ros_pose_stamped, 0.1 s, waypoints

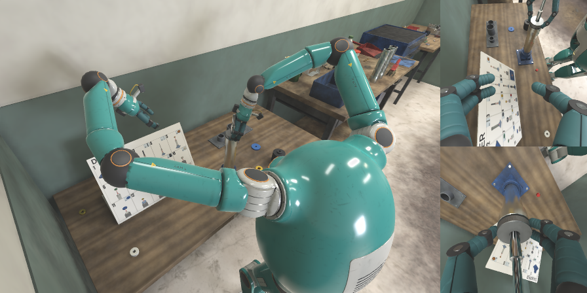R 424 57 301, 10 28 -96, -90 43 3, 49, tips 0 -33 145, 12 32 146, -12 34 147. L 495 368 409, 4 -64 -77, -100 -8 1, 57, tips 0 37 136, 12 -37 137, -12 -37 137. Base. Camera -243 507 921, 65 -38 -66, -47 -88 5
right_pose: {position: {x: 0.4237, y: 0.0575, z: 0.3006}, orientation: {x: -0.526, y: 0.837, z: 0.090, w: 0.119}}
right_gripper: {position: 0.0488}
right_thumb: {thumb_x: 0.0000, thumb_y: -0.0330, thumb_z: 0.1449}
right_index: {index_x: 0.0115, index_y: 0.0322, index_z: 0.1462}
right_middle: {middle_x: -0.0115, middle_y: 0.0337, middle_z: 0.1466}
left_pose: {position: {x: 0.4953, y: 0.3676, z: 0.4093}, orientation: {x: 0.691, y: -0.637, z: 0.248, w: 0.235}}
left_gripper: {position: 0.0572}
left_thumb: {thumb_x: 0.0000, thumb_y: 0.0374, thumb_z: 0.1357}
left_index: {index_x: 0.0115, index_y: -0.0370, index_z: 0.1369}
left_middle: {middle_x: -0.0115, middle_y: -0.0368, middle_z: 0.1370}
base: {forward: 0.0000, left: 0.0000, turn_left: 0.000}

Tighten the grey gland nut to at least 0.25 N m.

right_pose: {position: {x: 0.4232, y: 0.0580, z: 0.3009}, orientation: {x: -0.233, y: 0.962, z: 0.045, w: 0.137}}
right_gripper: {position: 0.0347}
right_thumb: {thumb_x: 0.0000, thumb_y: -0.0079, thumb_z: 0.1371}
right_index: {index_x: 0.0115, index_y: 0.0133, index_z: 0.1422}
right_middle: {middle_x: -0.0115, middle_y: 0.0126, middle_z: 0.1414}
left_pose: {position: {x: 0.4950, y: 0.3675, z: 0.4106}, orientation: {x: 0.691, y: -0.638, z: 0.249, w: 0.234}}
left_gripper: {position: 0.0564}
left_thumb: {thumb_x: 0.0000, thumb_y: 0.0375, thumb_z: 0.1357}
left_index: {index_x: 0.0115, index_y: -0.0369, index_z: 0.1370}
left_middle: {middle_x: -0.0115, middle_y: -0.0367, middle_z: 0.1371}
base: {forward: 0.0001, left: 0.0005, turn_left: 0.000}
